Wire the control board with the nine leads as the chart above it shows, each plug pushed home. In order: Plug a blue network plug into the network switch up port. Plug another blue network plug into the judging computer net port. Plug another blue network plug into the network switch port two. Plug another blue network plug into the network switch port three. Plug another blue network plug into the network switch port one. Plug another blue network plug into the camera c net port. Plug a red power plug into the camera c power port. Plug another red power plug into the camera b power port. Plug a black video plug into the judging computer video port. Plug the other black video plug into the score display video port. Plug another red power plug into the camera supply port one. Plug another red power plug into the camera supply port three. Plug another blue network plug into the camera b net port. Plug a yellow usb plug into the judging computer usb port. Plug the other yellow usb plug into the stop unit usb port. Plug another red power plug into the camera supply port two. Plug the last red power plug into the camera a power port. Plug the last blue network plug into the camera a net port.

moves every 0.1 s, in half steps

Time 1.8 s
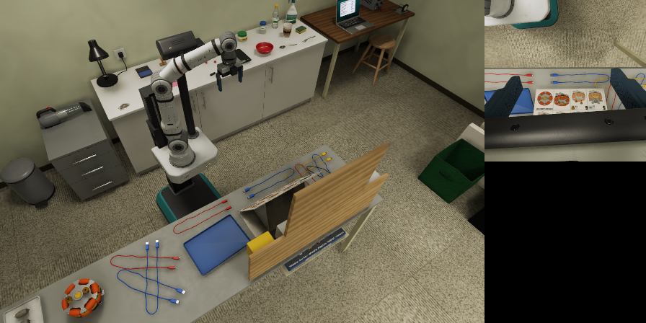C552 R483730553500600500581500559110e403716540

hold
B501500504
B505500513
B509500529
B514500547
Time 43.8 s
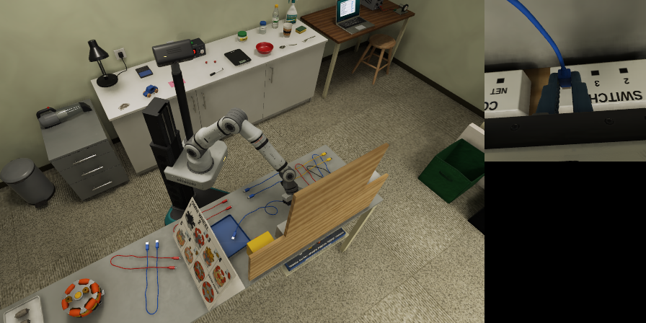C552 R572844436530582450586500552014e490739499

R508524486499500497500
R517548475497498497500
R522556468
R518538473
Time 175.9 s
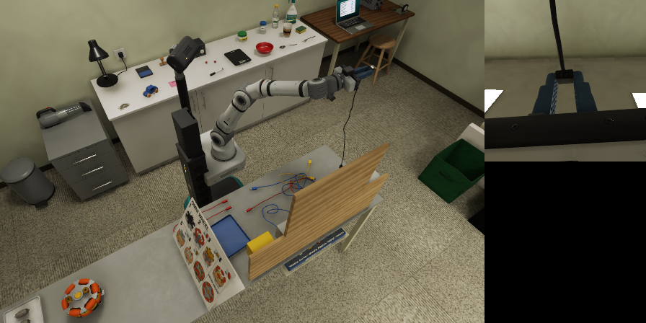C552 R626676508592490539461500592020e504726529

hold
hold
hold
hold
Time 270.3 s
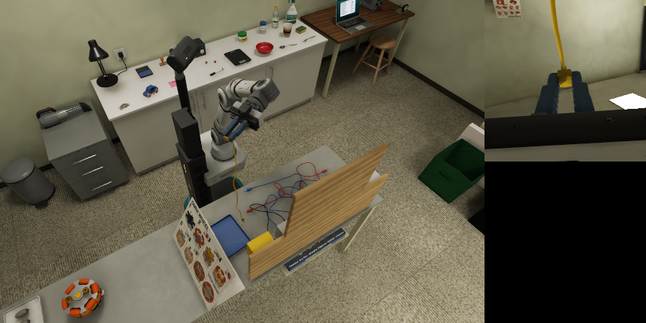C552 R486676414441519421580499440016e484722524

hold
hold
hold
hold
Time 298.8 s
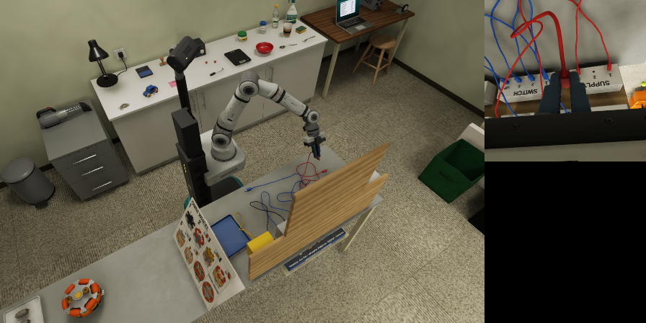C552 R606818508525582449589500545011e507724548

R620538446498480499500
R602550430498486499500
R586558416499492498500
R568566407
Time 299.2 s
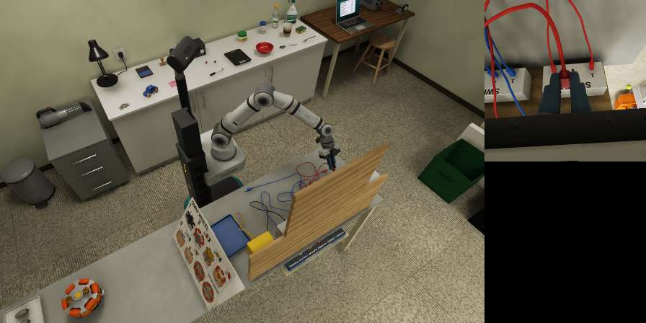C552 R626828494529582451585501552011e526735541

R559572401
R550570408
R542564417
R533550434
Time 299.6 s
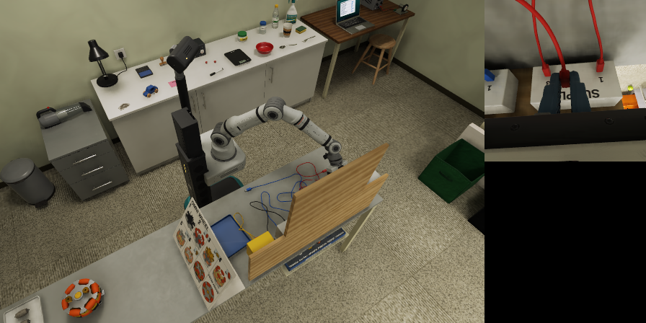C552 R636842477529582451585500552011e539749531

R521538452
R511520474
R503506491499500498500
hold
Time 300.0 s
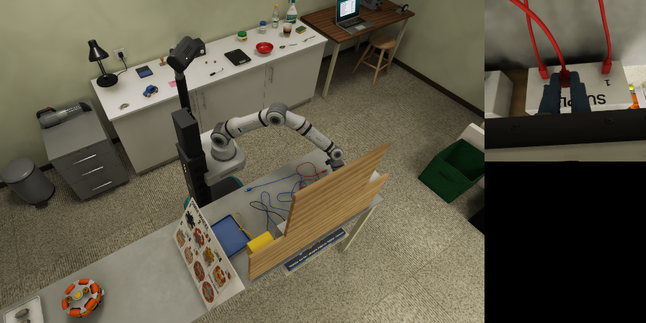C552 R638846473530582451585500552011e543754527

hold
R512522497498500501500
R524542495
R529548493
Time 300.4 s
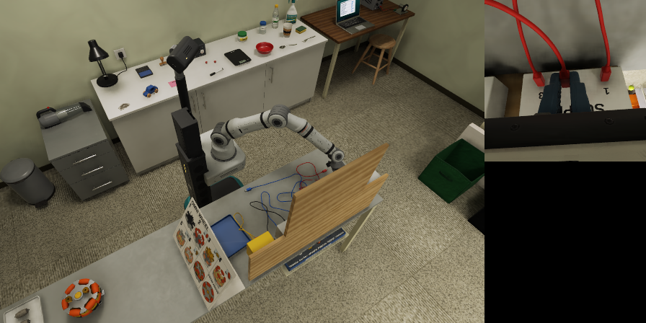C552 R641851472530582451585501552011e545757526

R525532493
R514516492499500498500
R510506491
R505500490
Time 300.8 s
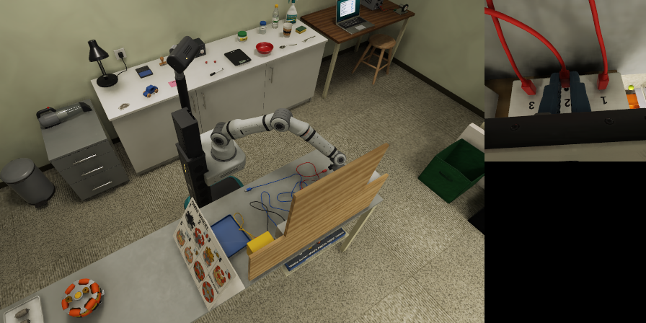C552 R644854470530581450585500552011e548763525

R503498491
R503500491
R506498492
R505500490
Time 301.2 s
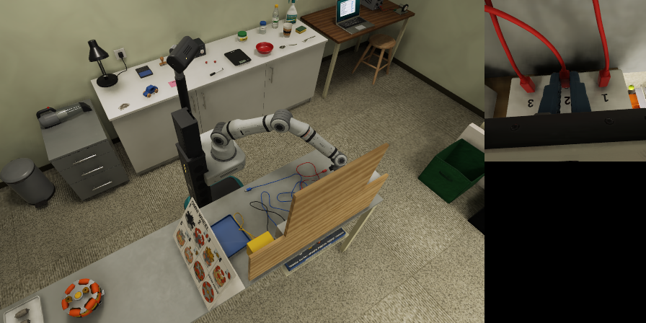C552 R645854469530582450585500552011e549764524

R505500490
hold
R504500493
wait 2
R505500490
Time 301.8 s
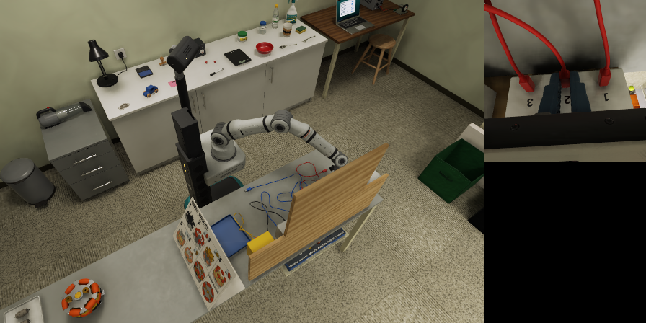C552 R645854468530582451585500552011e549764524

R507500488
R509500487
R510500485
R510502485
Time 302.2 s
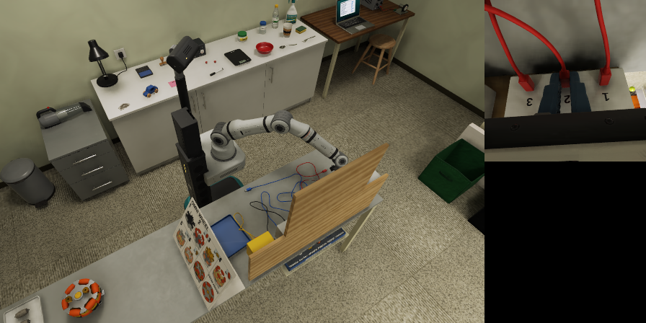C552 R645854468529582451585501552011e550765523

R508502485
hold
hold
R505500494
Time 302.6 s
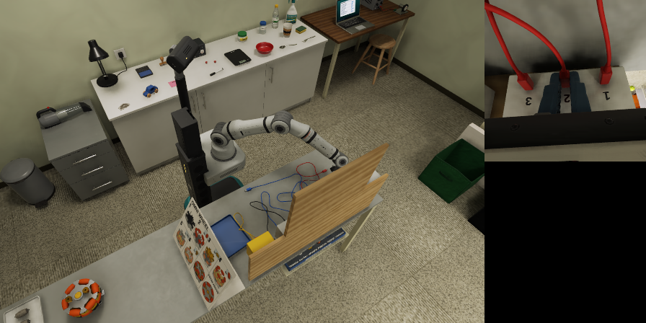C552 R646854467530582451585501552011e550766523

R501500498
R500500500
R499500502
hold
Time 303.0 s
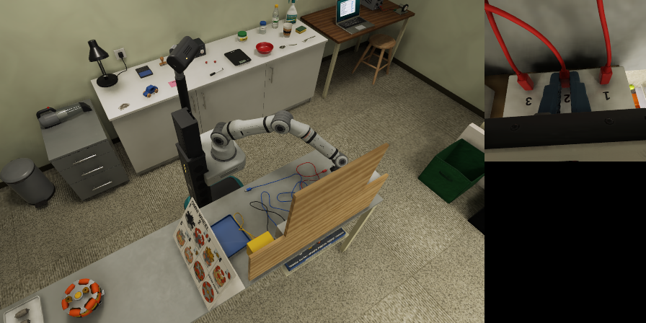C552 R646854467530581450585500552011e549765524

hold
hold
R500500500500500500514
hold
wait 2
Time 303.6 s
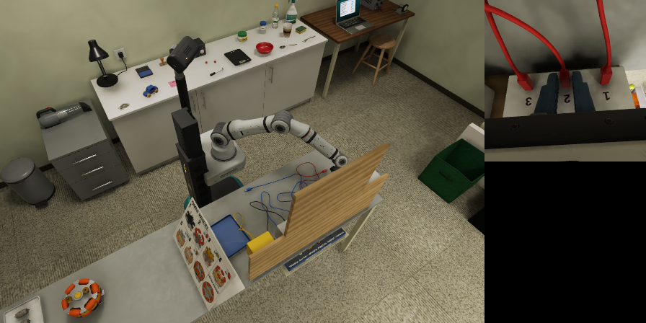C552 R646854467530581450585500552021e549765524

R500500500
hold
R499498502
R489486518
R476472540
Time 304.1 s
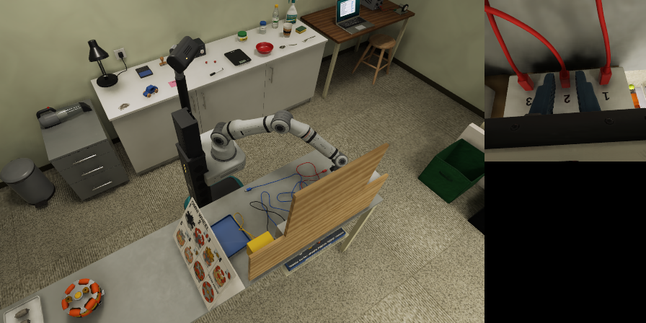C552 R645854468530581450585500552025e549764524

R460456568
R450446586
R448432592
R453422589500498500500
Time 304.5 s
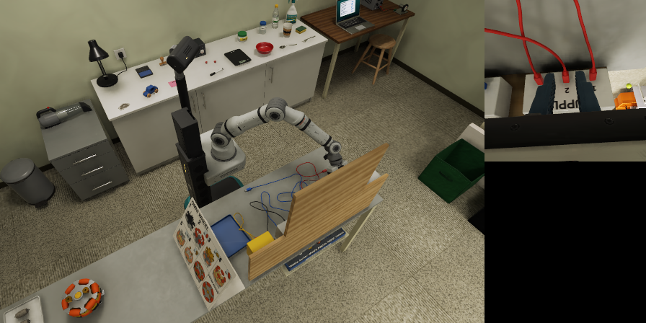C552 R636843484531581450585500553025e540749533

R461410580497492497500
R474406566490480493500
R510416541480458483500
R547438519472436477500
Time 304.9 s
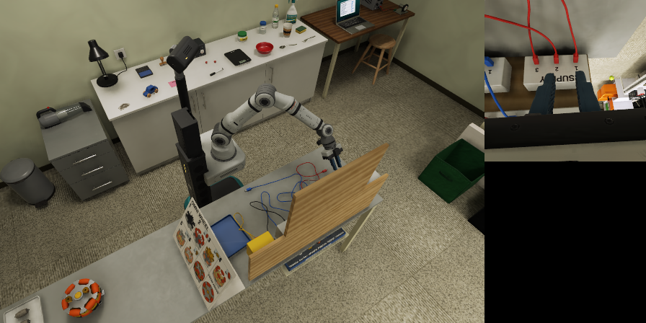C552 R632825498544575450576499565025e527736541

R561466509475432480500
R552486520481432485500
R531512541488426495500
R509536560492418507500
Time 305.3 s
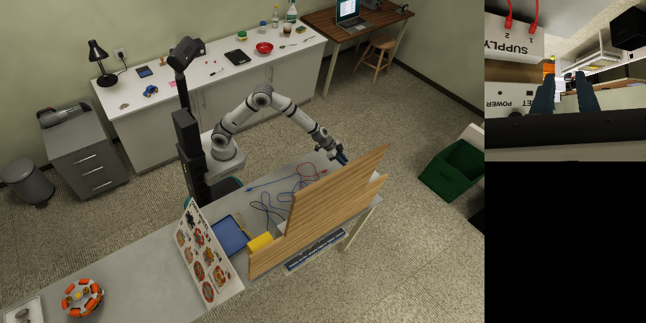C552 R642821502572562469536505593025e524734538

R486550565496420514500
R465556565499426517500
R438570560502432527500
R421584557503436532500
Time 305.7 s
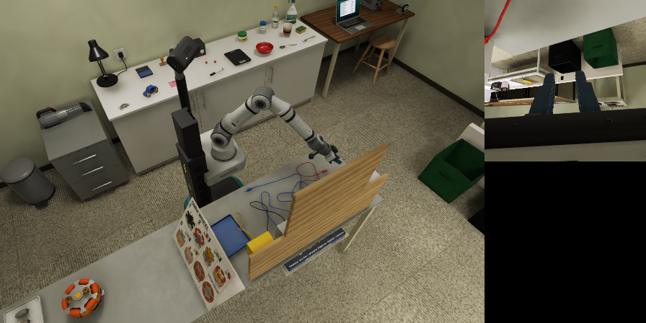C552 R635833515570571506484508598025e524735534

R423592543505448530500
R438588531505462524500
R465574516503478516500
R488556508
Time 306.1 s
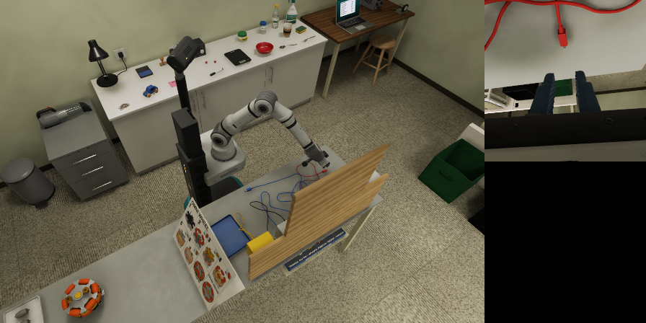C552 R623850522552582525456501590025e528739530

R501530504
R501512502
R500500500
hold
